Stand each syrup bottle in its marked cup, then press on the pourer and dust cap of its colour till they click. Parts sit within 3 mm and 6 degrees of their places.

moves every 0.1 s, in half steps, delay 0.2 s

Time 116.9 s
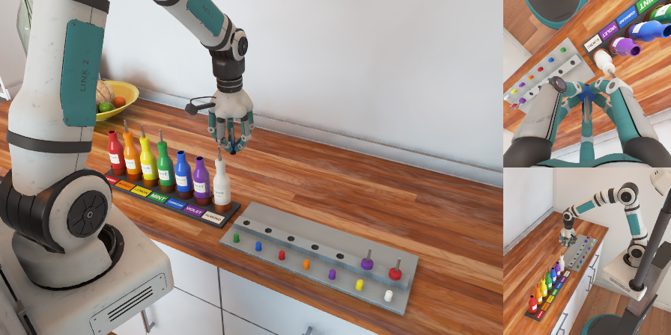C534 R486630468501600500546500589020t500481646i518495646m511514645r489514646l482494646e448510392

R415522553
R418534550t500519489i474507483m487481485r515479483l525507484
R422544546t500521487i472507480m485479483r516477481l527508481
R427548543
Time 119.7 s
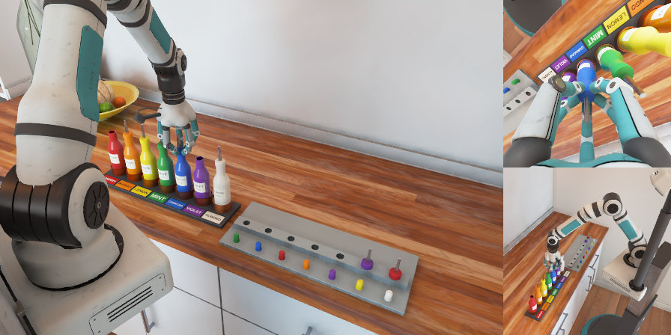C534 R449650492500600500546500589020t500481645i518495645m511514645r489514645l483494645e439522415

Rt500515492i478506487m488483488r513482487l520507488
Rt500514493i480506488m488484489r512483488l519507489
R500496498t500515492i478506487m488483488r513482487l521507488
Rt500517491i475507484m486481485r515480484l524508485
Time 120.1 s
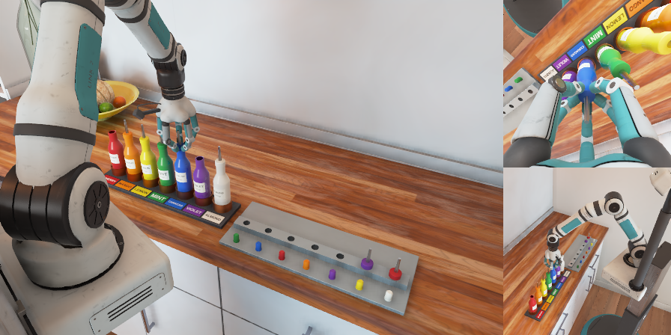C534 R449647492500600500546500589021t500481645i518495646m511514645r489514645l482494645e439520413

Rt500519489i473508482m484478482r517478481l526509482
Rt500520488i472509480m483477481r517477480l528509480
hold
R501496496
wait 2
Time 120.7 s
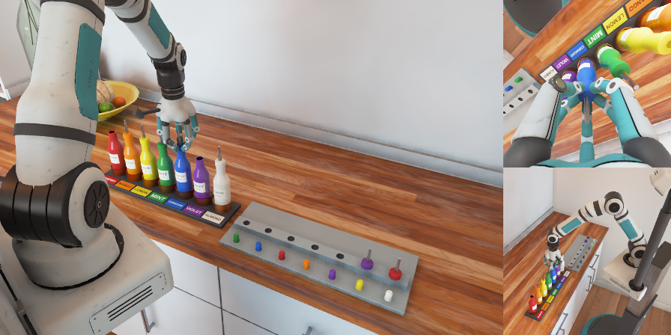C534 R449647492500600500546500589020t500481645i518495645m510514645r489514645l482494645e439520413

hold
R499508496
R499522496t500515491i478506486m487482486r514482486l521507486
R500518498t500505497i492502496m495494496r505493496l508503496
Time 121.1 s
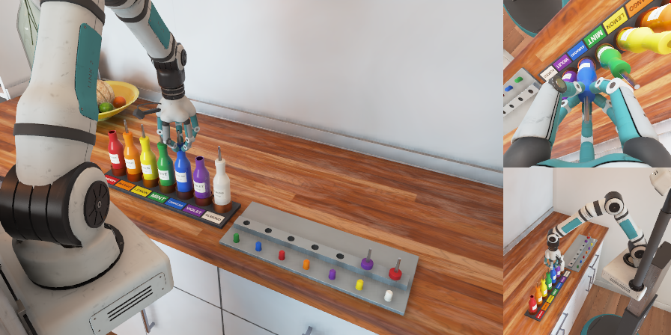C534 R449647492500600500546500589020t500481645i518495645m510514645r489514645l482494645e439520413

R500506498t500499500i501500500m500500501r500501500l500500501
Rm500501500l499500500
Rm500501500r500501500
Rt500500499i500500499m500500499r500500499l500500499
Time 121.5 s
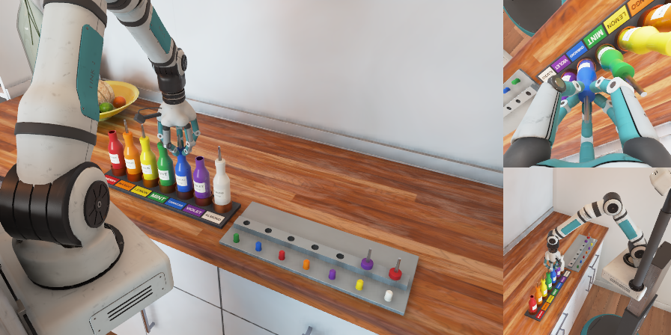C534 R449650492500600500546500589023t500479646i520494646m511516646r488516646l481493646e439521414

Rt500497499i502499499m502502499r499502499l498499499
Rt500493500i507497500m505506500r495506500l493498500
R501488496t500492501i508497501m505507501r495507501l492498501
R501464496t500496501i505498501m504505501r496505501
R505436493i502499501l497499501
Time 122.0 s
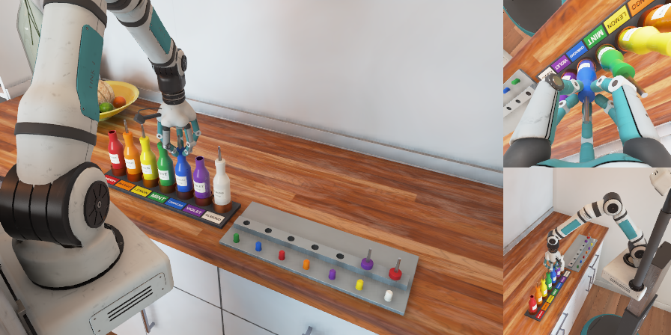C534 R449650492500600500546500589029t500476645i522494645m513518645r487518645l478493645e439521414

R512416488
R525416480
R544436469
R563464459
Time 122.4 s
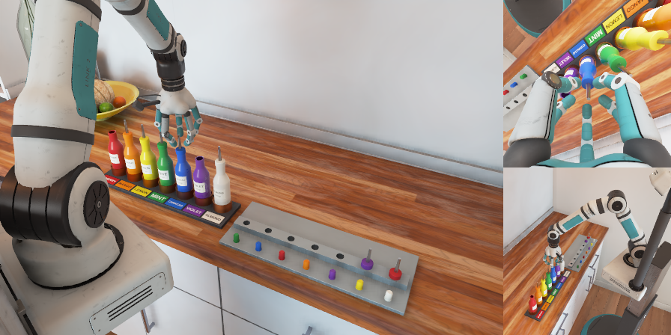C534 R451638491500600500546500589040t500472646i527491646m517523646r483523646l473491647e439516408

R579490448
R586506441
R590512440
R590516440
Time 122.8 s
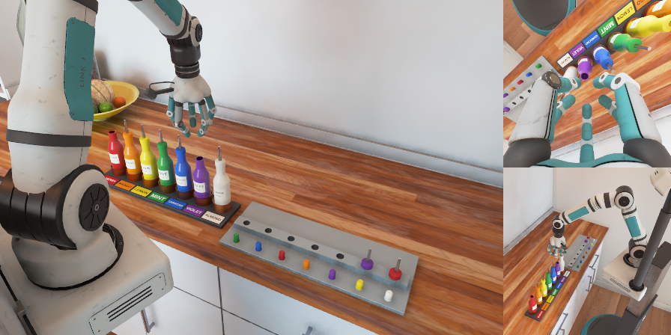C534 R464629483500600500546500589040t500472646i527491647m517523646r483523646l473491647e442512399

R590520440
R588524441
R587526443
R587528443
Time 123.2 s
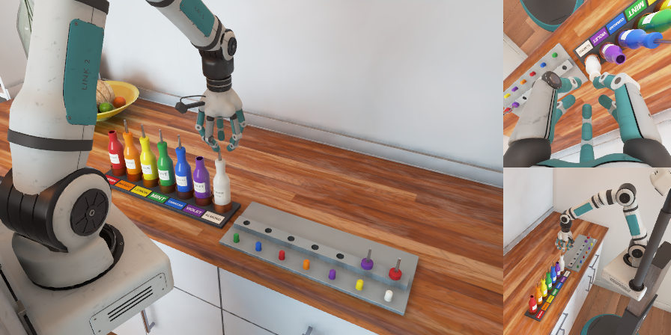C534 R484633470499600500546500589040t500472646i527491647m517523646r483523646l473491647e448511395

R588530441
R588530441
R587528443
R587530443
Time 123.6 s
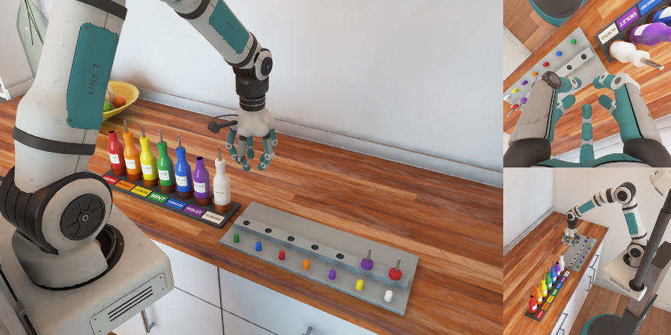C534 R503640457499600500546500589040t500472646i527491647m517523646r483523646l473491647e457513394

R587530443
R587530443
R586528441
R588528441
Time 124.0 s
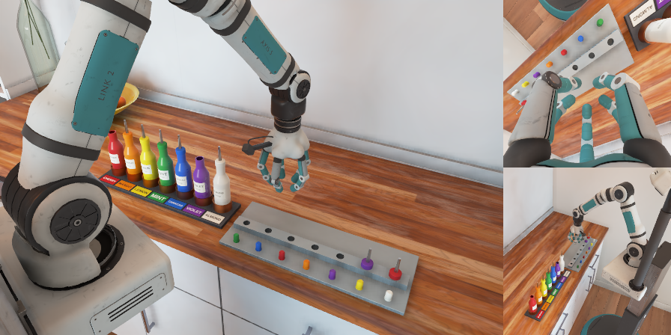C534 R522647445499600500546500589040t500472646i527491647m517523646r483523646l473491647e467516393

R589530443
R587530443
R585530443
R585532443
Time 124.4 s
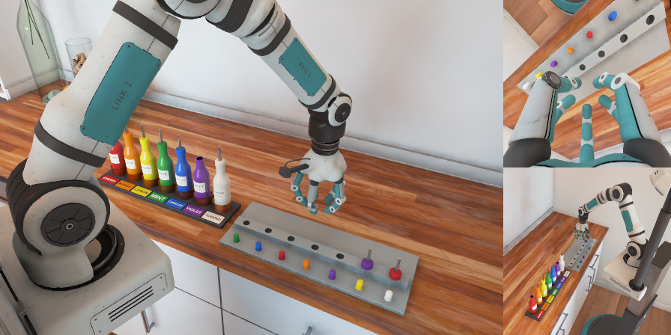C534 R542654433499600500546500589040t500472646i527491647m517523646r483523646l473491647e479523391

R583534446
R574536451
R555536464
R533528477
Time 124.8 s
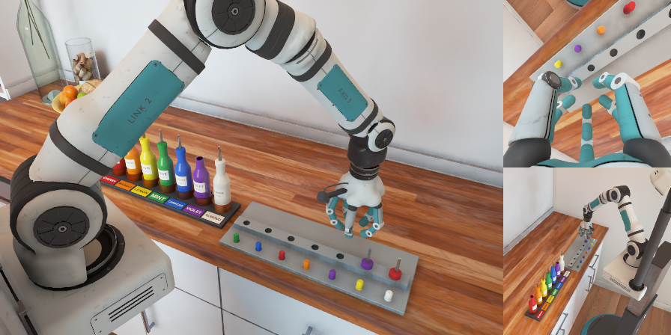C534 R561661420499600500546500589040t500472646i527491647m517523646r483523646l473491647e491531388

R513512490
hold
hold
hold
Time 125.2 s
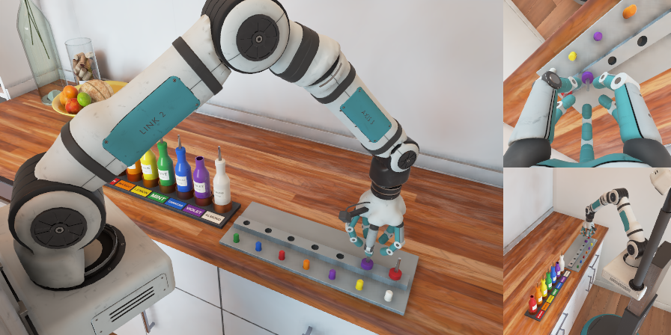C534 R569667415499600500546500589040t500472646i527491647m517523646r483523646l473491647e498538386

hold
hold
R498500500
hold
R498498500
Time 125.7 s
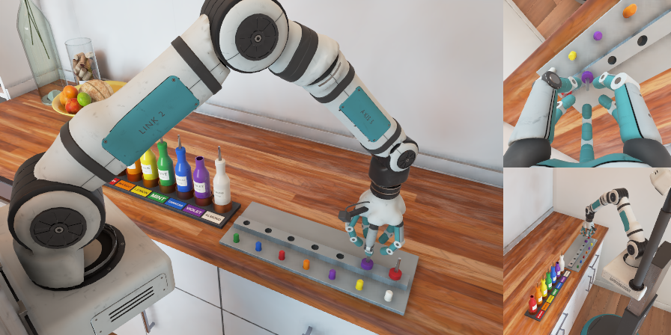C534 R569667415500600500546500589040t500472646i527491647m517523646r483523646l473491647e498538386

hold
hold
R498526498
R498552498t500501500i498500500r501499500l502501500
R498564498t500504500i495501500m497497500r503496500l505502500
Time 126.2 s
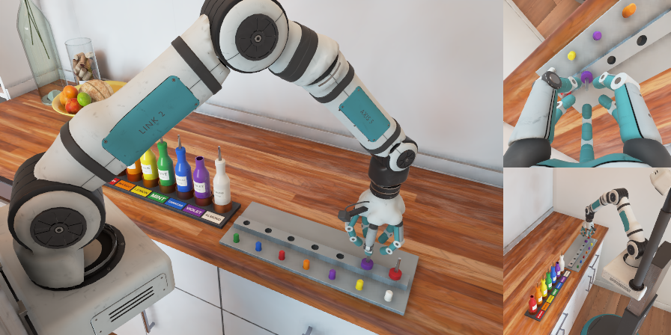C534 R569669415500600500546500589040t500472646i527491647m517523646r483523646l473491647e498539387

R498558498t500508500i492503500m495494500r505494500l508503500
R498542498t500510500i495502500m494492500r506492500l505502500
R498522498t500504500i495502500m498496500r503496500l506502500
R498508498t500502500i495501500m497496500r503496500l505501500
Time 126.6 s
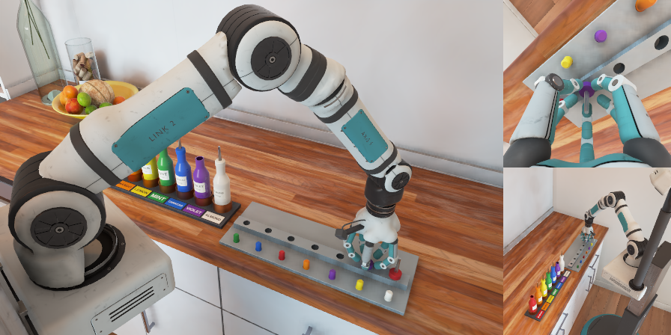C534 R569682415500600500546500589027t500479646i521493647m513518646r487518647l478493647e503546388

Rt500504498i494502497m497496498r503495497l506502497
Rt500513494i484505490m490486491r510486490l516505490
Rt500520489i474508482m484479483r516478482l525508482
Rt500520488i474508482m484478482r516478482l525508482
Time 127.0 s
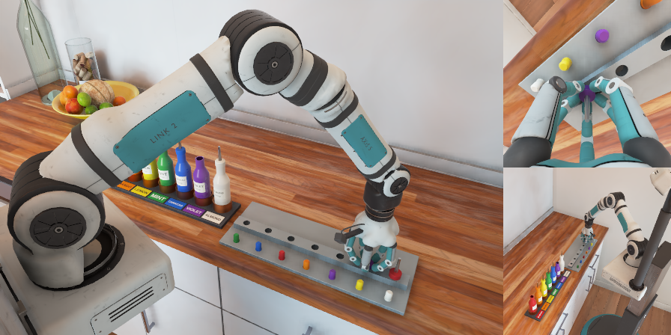C534 R569683415500600500546500589023t500480646i519494647m512516646r489515647l481494647e503547388

Rm485479483
R498484498
R498460498i474508482m485478482r516478482l525508483
R492434503t500520488
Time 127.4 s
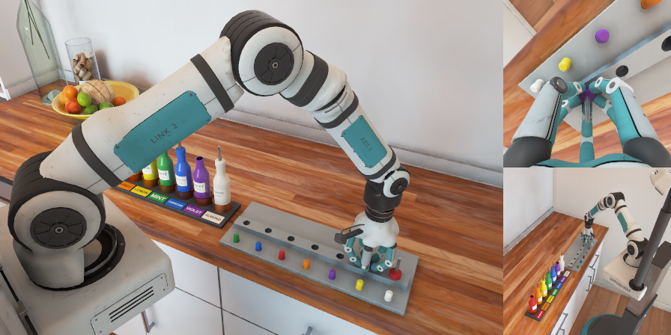C534 R569683415500600500546500589021t500482646i518494646m511515645r489515646l483495645e503547389

R479418511
R457418524i473508481r517477481l525508482
R435432538
R420448548
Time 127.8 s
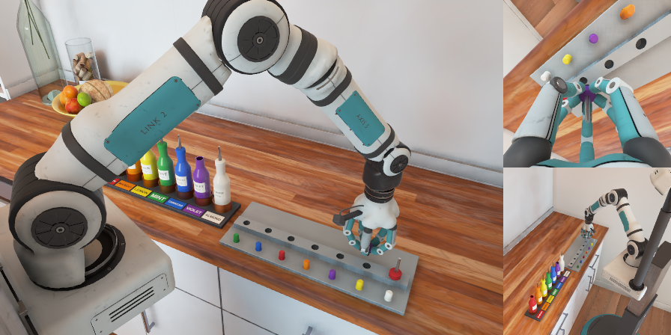C534 R566669417500600500546500589020t500482646i518494646m511515645r489515645l483495645e498539387

R415456553
R415460553
R413460553
R413460553
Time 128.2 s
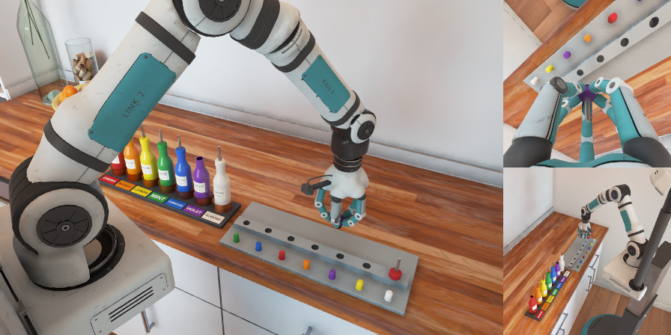C534 R546656430501600500546500589020t500482646i518494646m511515645r489515645l483495645e482525390

R413458553
R415458553
R415460553
R414460551
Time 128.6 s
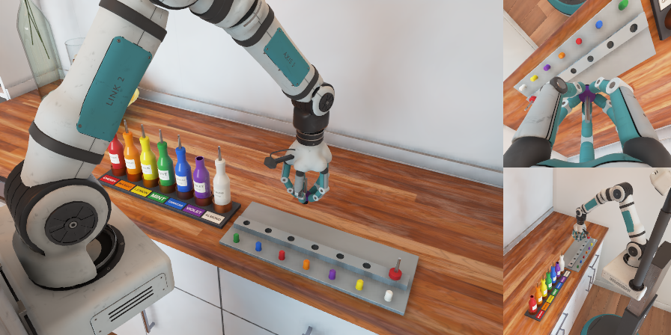C534 R530649441501600500546500589020t500482646i518494646m511515645r489515645l483495645e472519392

R414460551
R414460551
R414460551
R414458551t500520487m485477481l525508483
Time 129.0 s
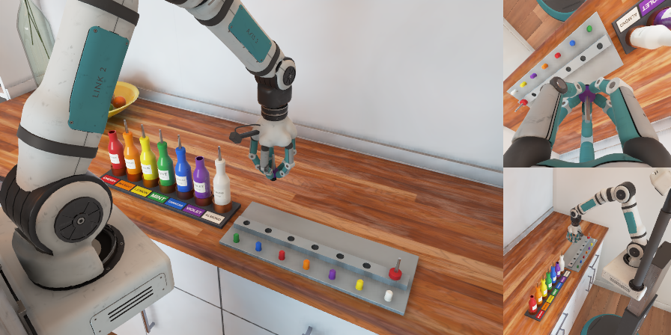C534 R511640453501600500546500589020t500482646i518494646m511515645r489515645l483495645e461514393

R414458551
R414460551
R414462551
R414476551
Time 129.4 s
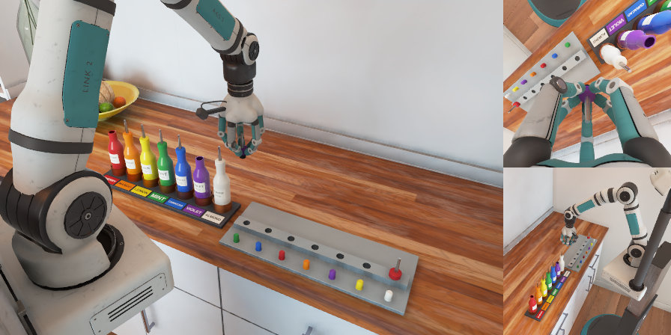C534 R492631465501600500546500589020t500482646i518494646m511515645r489515645l483495645e451511392

R418498550
R426528545
R437556537
R451568527
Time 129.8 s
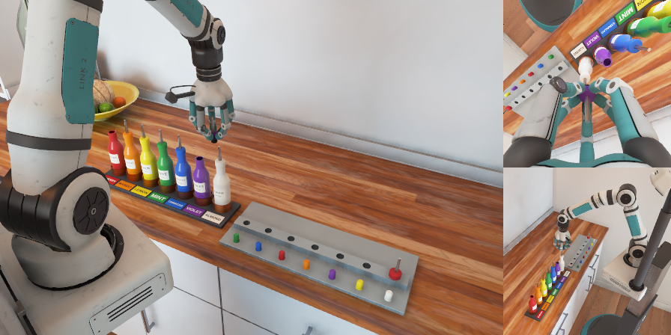C534 R473629477501600500546500589020t500482646i518494646m511515645r489515645l483495645e445511395

R466562519
R481542509
hold
R499500496
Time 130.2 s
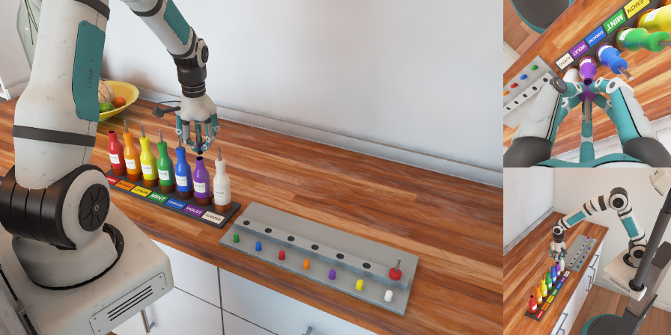C534 R464643484500600499546500589020t500482646i518494646m511515645r489515645l483495645e444516406

hold
hold
hold
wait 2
R501498494
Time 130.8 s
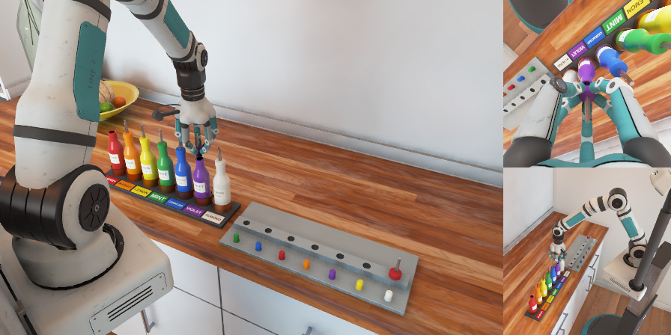C534 R463644484500600500546500589020t500482646i518494646m511515645r489515645l483495645e444517407

hold
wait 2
R500502498t500521487l525507484
R500506498
R499516496
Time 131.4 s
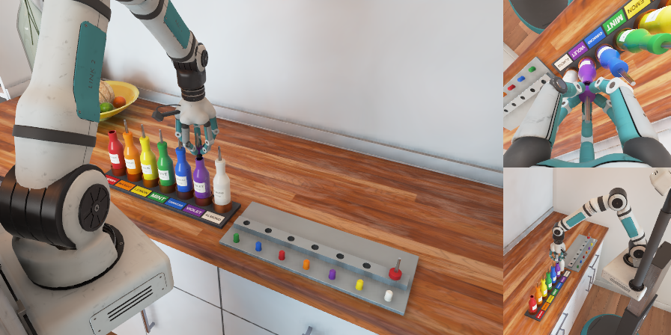C534 R464644484500600500546500589020t500482646i518494646m511515645r489515645l483495645e444517407

R501524496
R501530496
R500530498
R499528496
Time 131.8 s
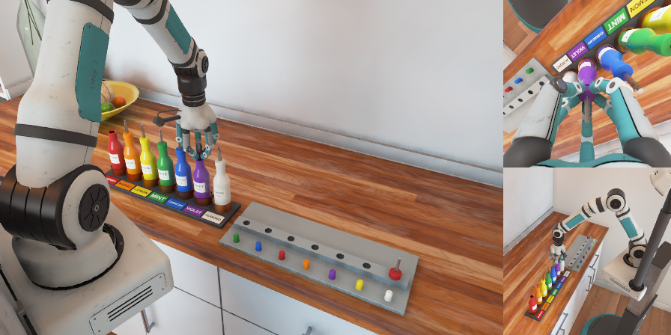C534 R464650483500600500546500589020t500482646i518494646m511515645r489515645l483494646e445519410

R499538494t500520488i473509481m484478482l527509481
R499538496
R501534496
R501520496
